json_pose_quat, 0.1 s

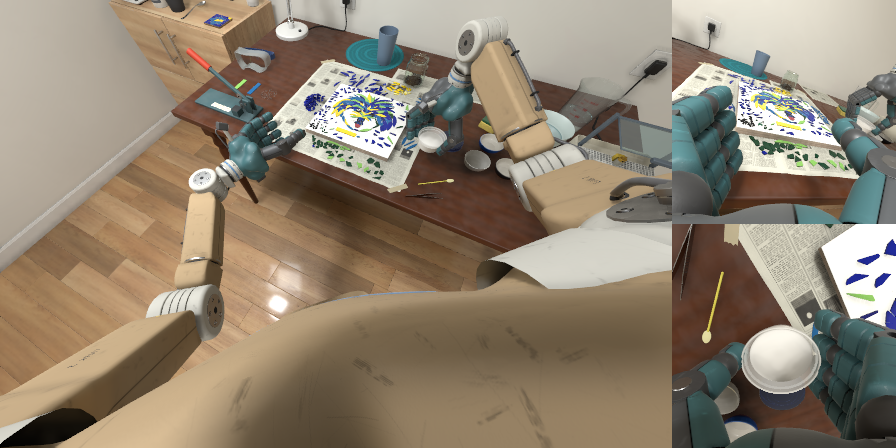R 535 -488 92, 2 2 -100, 97 23 2, 73, tips 0 -56 180, 43 43 184, 14 43 184, -14 43 184, -43 43 184. L 660 -42 125, 50 -87 1, -79 -45 41, 112, tips 0 71 180, 43 -67 184, 14 -67 184, -14 -67 184, -43 -67 184. Camera 87 -23 612, 42 -14 -90, -31 -95 0
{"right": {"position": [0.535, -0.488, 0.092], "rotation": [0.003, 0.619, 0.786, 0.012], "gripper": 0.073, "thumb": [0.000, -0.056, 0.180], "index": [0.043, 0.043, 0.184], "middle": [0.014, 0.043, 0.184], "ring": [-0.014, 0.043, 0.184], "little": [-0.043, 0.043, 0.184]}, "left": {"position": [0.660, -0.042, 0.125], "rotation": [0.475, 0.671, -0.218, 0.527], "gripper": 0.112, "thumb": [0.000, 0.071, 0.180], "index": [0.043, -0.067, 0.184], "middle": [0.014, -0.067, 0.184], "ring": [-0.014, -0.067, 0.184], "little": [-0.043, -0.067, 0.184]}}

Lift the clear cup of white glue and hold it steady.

{"right": {"position": [0.556, -0.462, 0.098], "rotation": [-0.002, 0.676, 0.737, 0.024], "gripper": 0.058, "thumb": [0.000, -0.049, 0.180], "index": [0.043, 0.041, 0.183], "middle": [0.014, 0.041, 0.183], "ring": [-0.014, 0.040, 0.183], "little": [-0.043, 0.040, 0.183]}, "left": {"thumb": [0.000, 0.070, 0.181], "ring": [-0.014, -0.068, 0.184]}}
